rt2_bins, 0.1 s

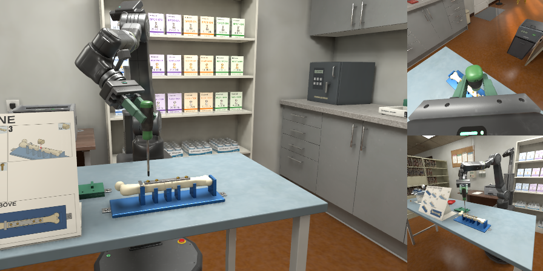R 671 -118 1098, 59 52 -62, 67 -74 1, 33. Base. Camera 1485 -268 1227, -91 35 -21, 35 94 1

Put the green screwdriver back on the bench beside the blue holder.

0 130 131 135 123 134 131 255 128 128 128
